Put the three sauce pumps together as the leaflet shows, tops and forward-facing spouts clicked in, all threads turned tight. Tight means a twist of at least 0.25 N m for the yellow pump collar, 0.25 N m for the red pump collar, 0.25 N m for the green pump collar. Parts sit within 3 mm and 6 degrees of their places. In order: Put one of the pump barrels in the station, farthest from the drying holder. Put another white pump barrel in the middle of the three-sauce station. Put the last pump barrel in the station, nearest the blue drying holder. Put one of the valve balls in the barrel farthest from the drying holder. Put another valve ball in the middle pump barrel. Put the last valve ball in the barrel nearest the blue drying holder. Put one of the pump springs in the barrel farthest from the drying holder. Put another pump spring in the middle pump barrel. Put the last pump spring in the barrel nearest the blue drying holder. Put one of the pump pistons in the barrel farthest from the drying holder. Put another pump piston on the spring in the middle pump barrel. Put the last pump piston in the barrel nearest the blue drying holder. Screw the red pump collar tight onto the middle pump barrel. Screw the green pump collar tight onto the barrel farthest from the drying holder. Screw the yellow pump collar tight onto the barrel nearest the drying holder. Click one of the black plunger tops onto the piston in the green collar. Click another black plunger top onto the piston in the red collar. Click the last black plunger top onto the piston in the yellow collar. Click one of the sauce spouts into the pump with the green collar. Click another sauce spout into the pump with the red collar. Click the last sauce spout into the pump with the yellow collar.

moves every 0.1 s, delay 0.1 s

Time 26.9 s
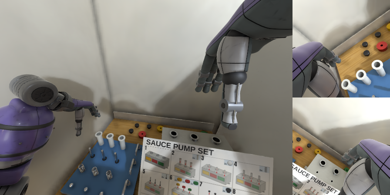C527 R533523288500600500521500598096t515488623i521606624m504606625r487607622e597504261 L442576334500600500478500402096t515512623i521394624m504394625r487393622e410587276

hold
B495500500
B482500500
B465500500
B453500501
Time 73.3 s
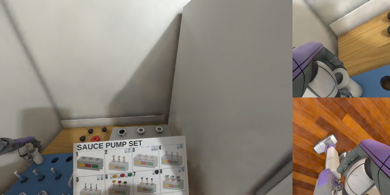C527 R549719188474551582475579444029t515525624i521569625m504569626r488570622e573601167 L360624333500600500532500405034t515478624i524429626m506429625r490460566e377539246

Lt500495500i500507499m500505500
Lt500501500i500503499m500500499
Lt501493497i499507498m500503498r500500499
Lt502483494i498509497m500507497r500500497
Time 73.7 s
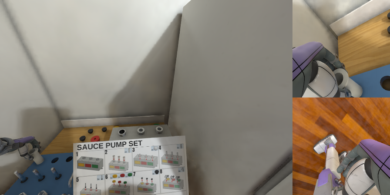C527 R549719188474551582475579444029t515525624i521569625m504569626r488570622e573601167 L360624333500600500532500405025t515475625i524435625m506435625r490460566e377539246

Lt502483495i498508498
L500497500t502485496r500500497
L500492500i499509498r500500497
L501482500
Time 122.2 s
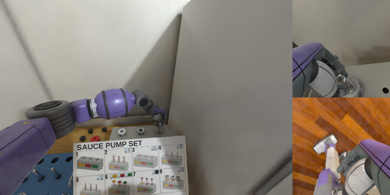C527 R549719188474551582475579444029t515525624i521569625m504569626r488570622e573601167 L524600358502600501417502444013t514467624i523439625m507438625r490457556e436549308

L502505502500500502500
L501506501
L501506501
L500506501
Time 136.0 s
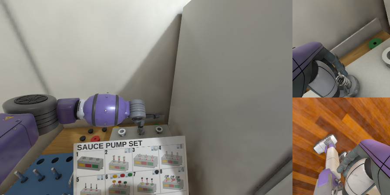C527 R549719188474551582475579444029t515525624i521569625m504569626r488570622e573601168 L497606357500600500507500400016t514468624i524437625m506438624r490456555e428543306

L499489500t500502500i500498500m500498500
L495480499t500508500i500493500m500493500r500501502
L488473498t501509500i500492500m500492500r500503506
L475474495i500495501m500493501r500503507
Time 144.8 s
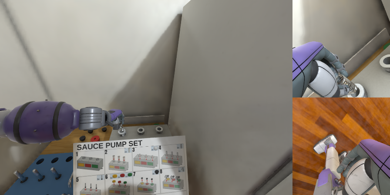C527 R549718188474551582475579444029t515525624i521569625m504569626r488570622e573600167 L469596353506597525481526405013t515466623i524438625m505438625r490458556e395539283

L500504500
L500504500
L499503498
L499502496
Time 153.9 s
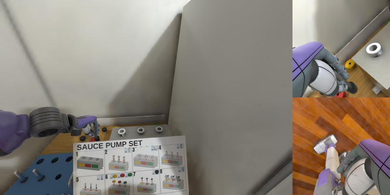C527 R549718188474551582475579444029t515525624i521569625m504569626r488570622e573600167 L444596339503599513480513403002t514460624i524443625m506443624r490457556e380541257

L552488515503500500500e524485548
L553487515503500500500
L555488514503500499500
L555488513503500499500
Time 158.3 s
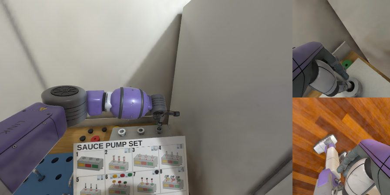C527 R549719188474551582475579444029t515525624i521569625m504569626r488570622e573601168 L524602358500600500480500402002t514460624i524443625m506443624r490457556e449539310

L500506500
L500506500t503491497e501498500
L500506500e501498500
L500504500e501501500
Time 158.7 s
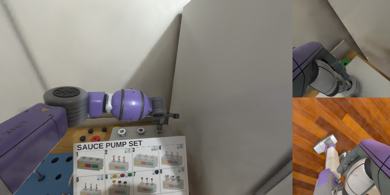C527 R549719188474551582475579444029t515525624i521569625m504569626r488570622e573601168 L524605358500600500480500402002t514460624i524443625m506443624r490457556e449540310

hold
hold
hold
Lt502493498i499506498m500502499
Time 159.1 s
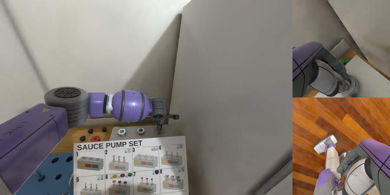C527 R549719188474551582475579444029t515525624i521569625m504569626r488570622e573601168 L524606358500600500480500402002t514460624i524443625m506443624r490457556e449540310

L500498500t501498500i500502500m500501500
L500493500t500501500i500499500m500499500
L500486500t500501500i500499500m500499500
L500476500t500502500i499498500m500498500
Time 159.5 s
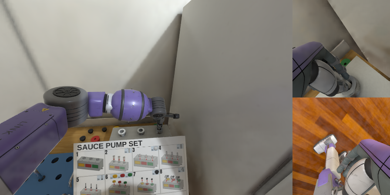C527 R549719188474551582475579444029t515525624i521569625m504569626r488570622e573601168 L524604358500600500480500402004t514462625i524442626m505442625r490457556e449540310

L498469500t500502500i499498500m500497500
L490469497t500507500i500494500m500493500r500501501
L479476492t501511499i500491499m500490500r500501505
L463486488t501509500i500493500m501493501r500502506e462488492
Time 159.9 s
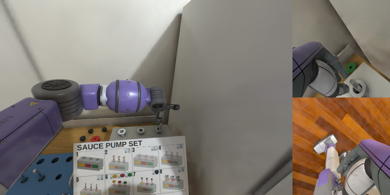C527 R549719188474551582475579444029t515525624i521569625m504569626r488570622e573601168 L522592358500600501480501402014t514466625i524438626m506437625r490458557e446534310

L452496484499500500500m501498501r500502506e453493488
L446503482r500501505e447498483
L444506481m500501500
L446508481r500500502
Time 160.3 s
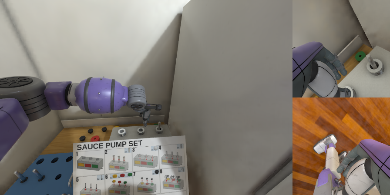C527 R549719188474551582475579444029t515525624i521569625m504569626r488570622e573600167 L502590351500600500480500402026t515474625i524432626m506433626r490460564e428531305

L445509481
L445508481e453505467
L445508481e454505462
L446508482e459507460
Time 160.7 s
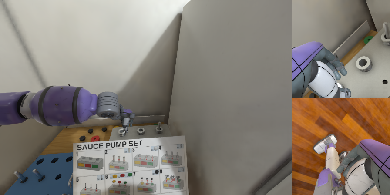C527 R549719188474550582475579444029t515525624i521569625m504569626r488570622e573601168 L479594344500600500480500402026t515474625i524432626m506433626r490460566e406534293

L445509482
L445508481
L445507481
L446508482
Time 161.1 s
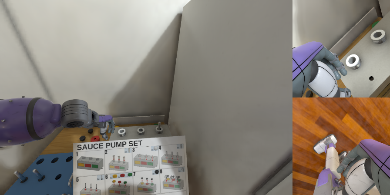C527 R549719188474550582475579444029t515525624i521569625m504569626r488570622e573601167 L456597337500600500480500402026t515474625i524432626m506433626r490460566e389538275

L446508482
L445508481
L445508481
L446507482e493509450
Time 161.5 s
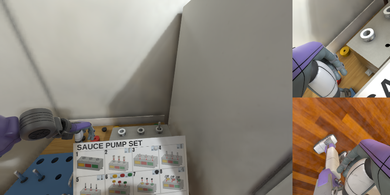C527 R549719188474551582475579444029t515525624i521569625m504569626r488570622e573601167 L433600329500600500480500402026t515474625i524432626m506433626r490460566e379542252

L446508482e497510453
L445509482e499509456
L445511482e500505462
L446515481e503503467
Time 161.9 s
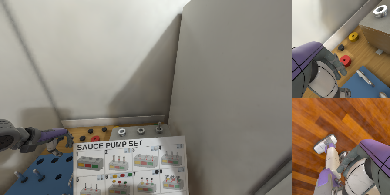C527 R549719188474550582475579444029t515525624i521569625m504569626r488570622e573601168 L410604322500600500480500402026t515474625i524432626m506433626r490460566e376546232

L448518482e503503474
L451523483e503503481
L455529485e502504488
L464535488e500504496
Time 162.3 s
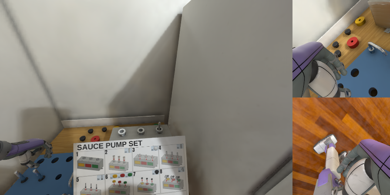C527 R548719188474550582475579444029t515525624i521569625m504569626r488570622e573601168 L389612315500600500480500402026t515474625i524432626m506433626r490460566e377547221

L475537492e501505503
L486534495e500505507
L493529498e499503509
L498521499e499502508
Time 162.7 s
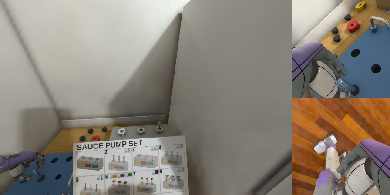C527 R549719188474551582475579444029t515525624i521569625m504569626r488570622e573600167 L380626312500600500480500402026t515474625i524432626m506433626r490460566e377549221

L500513500e500503504
L500506500
hold
hold
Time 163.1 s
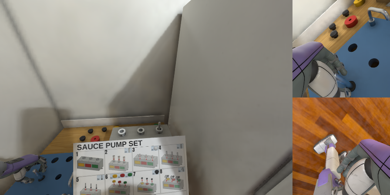C527 R549719188474551582475579444029t515525624i521569625m504569626r488570622e573600167 L379631312500600500480500402026t515474625i524432626m506433626r490460566e377550223

hold
Lt500494500i500506500m500505500
hold
Lt500494500i500507500m500506500
Lt500495500i500507500m500506500
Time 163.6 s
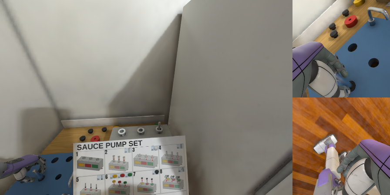C527 R549719188474551582475579444029t515525624i521569625m504569626r488570622e573600167 L379631312500600500480500402016t515469625i524437626m506437626r490460566e377550223

Lt500495500i500507500m500506500
Lt500495500i500507500m500506500
Lt500494499i500507499m500506499
Lt500498499i499503499m500501499
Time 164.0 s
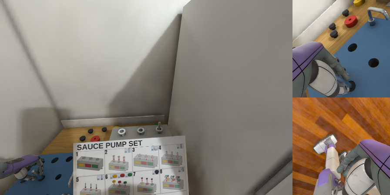C527 R549719188474551582475579444029t515525624i521569625m504569626r488570622e573600167 L379631312500600500480500402005t515464625i524444626m506444626r490460566e377550223

Lt501493497i499504498m500502498
Lt501489496i498505498m500504498r500500497
L500497500t501488496
L500492500t501492498i499504498m500504498r500500497
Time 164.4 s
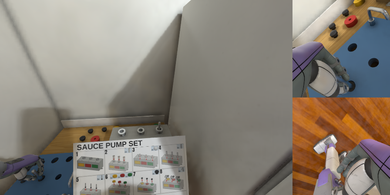C527 R549719188474551582475579444029t515525624i521569625m504569626r488570622e573600167 L379631312500600500480500402003t515463624i524445626m507444625r490460564e377550223

L501482500t501493498r500500497
L504471501m499504498
L512463505r500500497
L523463509501500500500e500496495
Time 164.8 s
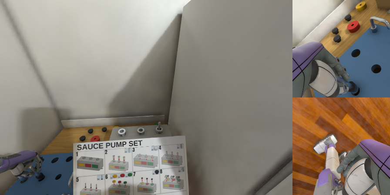C527 R549719188474551582475579444029t515525624i521569625m504569626r488570622e573600167 L381622313500600500480500402003t515463624i524445625m506444625r490460561e377549221

L534467513502500500500t501491498i499505499r500499498e500498500
L542473516503500499500t501490497m500504498r500499498e499498507
L548479518503500499500m500505498e497497515
L549483519503500499500i498505498r500499498e497499520
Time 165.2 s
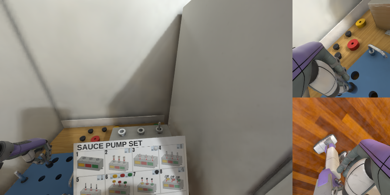C527 R549719188474551582475579444029t515525624i521569625m504569626r488570622e573601168 L395610318500600503480503402002t515462624i525446626m506444625r490459558e377547221

L551486519503500499500e498499524
L551488519504500499500t501491497r500499499e499500530
L552488519504500499500
L552489519503500499500
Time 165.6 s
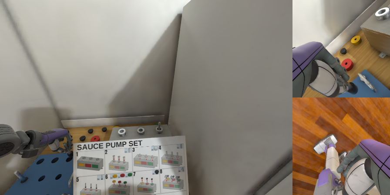C527 R549719188474551582475579444029t515525624i521569625m504569626r488570622e573601168 L417604326501600508481508402002t515462624i524446626m506444625r490458556e376547231

L551489519503500499500
L551489519504500499500
L551489519504500499500
L551489518503500499500
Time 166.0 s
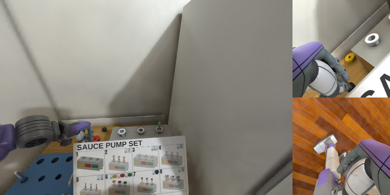C527 R549719188474551582475579444029t515525624i521569625m504569626r488570622e573601168 L439599333502599513481513403002t515462624i524446626m506444625r490458556e378543249

L551489518503500499500
L551489519503500499500e524486552
L551488519504500499500e530484551
L551488519504500500500e533486548
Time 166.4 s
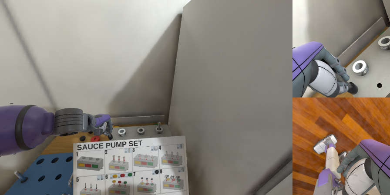C527 R549719188474551582475579444029t515525624i521569625m504569626r488570622e573601168 L460595341503598517481517403002t515462624i524446626m506444625r490458556e386538271

L551489519503500500500e536490545
L552489519503501499500e541490542
L548492518504500499500
L545495516504500499500
